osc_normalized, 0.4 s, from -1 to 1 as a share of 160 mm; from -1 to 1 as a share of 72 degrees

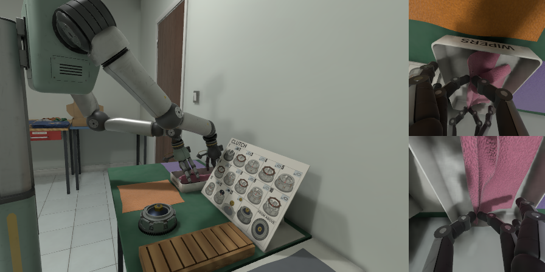R 705 -166 62, 25 -16 -95, 27 96 -9, 0, tips 0 -10 144, 23 78 145, 0 8 145, -23 77 145. L 535 -108 62, 27 -16 -95, 22 97 -10, 1, tips 0 -1 143, 23 -78 145, 0 -20 145, -23 -77 145. Base. Camera -93 -880 458, 68 71 -19, 73 -68 7

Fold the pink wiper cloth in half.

[-0.004, -0.050, -0.026, -0.004, -0.004, 0.000, 1.00, 0.000, 0.000, 0.000, 0.000, 0.000, 0.000, 0.000, 0.000, 0.000, 0.000, 0.000, 0.000, -0.013, -0.048, -0.029, 0.001, 0.001, -0.007, 1.00, 0.000, 0.000, 0.000, 0.000, 0.000, 0.000, 0.000, 0.000, 0.000, 0.000, 0.000, 0.000, 0.000, 0.000, 0.000]
